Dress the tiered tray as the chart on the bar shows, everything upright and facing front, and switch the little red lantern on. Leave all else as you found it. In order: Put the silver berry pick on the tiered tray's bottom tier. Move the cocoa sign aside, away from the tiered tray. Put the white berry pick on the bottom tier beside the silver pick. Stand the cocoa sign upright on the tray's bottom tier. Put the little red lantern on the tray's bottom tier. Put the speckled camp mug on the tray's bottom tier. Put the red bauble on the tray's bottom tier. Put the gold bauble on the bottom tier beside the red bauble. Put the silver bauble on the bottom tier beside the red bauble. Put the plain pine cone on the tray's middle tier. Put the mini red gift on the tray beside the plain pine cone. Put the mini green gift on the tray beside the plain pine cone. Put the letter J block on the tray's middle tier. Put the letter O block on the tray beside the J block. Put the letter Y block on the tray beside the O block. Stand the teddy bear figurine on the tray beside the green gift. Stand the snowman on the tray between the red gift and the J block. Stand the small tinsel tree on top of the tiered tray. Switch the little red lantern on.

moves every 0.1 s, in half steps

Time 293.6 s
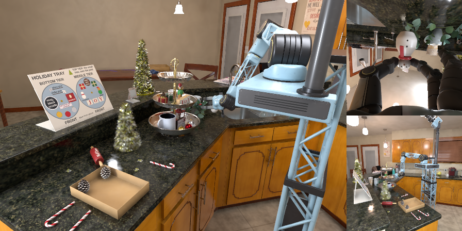C521 R578624654487530595401506484026t500474675i530594676m500524678r470595676e643501610

R520446406501470501500e538442481
R516466405504466501500e534466485
R512474401504462501500e527480487
R506486390506456503500e525500491
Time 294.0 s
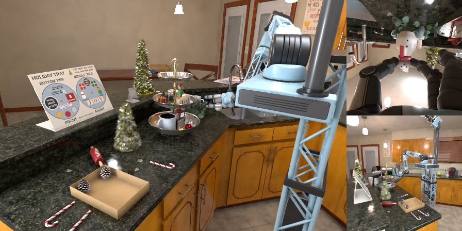C521 R582613631463529588409505460026t500474675i530594676m500524678r470595676e650492607

R497494381507450504500e520510497
R484500380509446505500e509522503
R472500385507442507500e494518506
R455494394506440506500e476502508
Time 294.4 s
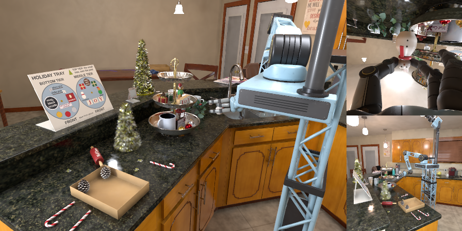C521 R579612607433523571428505430026t500474675i530594676m500524678r470595676e652494607

R442484404504442504500
R429470421503444503500
R416460434500446503500
R404446450500448503500
